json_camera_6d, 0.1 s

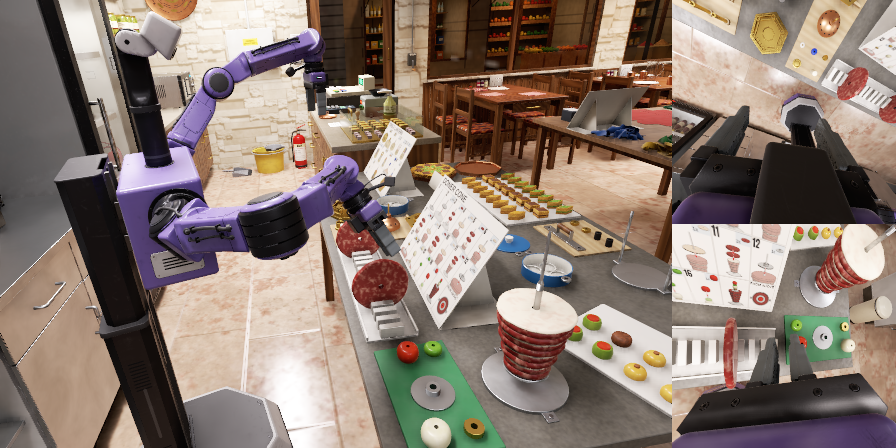R 129 58 961, 58 81 13, 24 -2 -97, 19. L -68 -398 1431, 6 91 42, 39 37 -85, 94. Base. Camera 693, -6 -91 -42
{"right": {"position": [0.129, 0.058, 0.961], "rotation": [0.781, -0.591, 0.203, 0.239, -0.016, -0.971], "gripper": 0.019}, "left": {"position": [-0.068, -0.398, 1.431], "rotation": [0.921, -0.211, 0.329, 0.386, 0.368, -0.846], "gripper": 0.094}, "base": [0.000, 0.000, 0.000]}

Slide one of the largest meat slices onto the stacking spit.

{"right": {"position": [0.095, 0.049, 0.990], "rotation": [0.847, -0.526, 0.079, 0.207, 0.190, -0.960], "gripper": 0.019}, "left": {"position": [-0.068, -0.398, 1.431], "rotation": [0.921, -0.211, 0.329, 0.386, 0.367, -0.846], "gripper": 0.094}, "base": [0.000, 0.000, 0.000]}
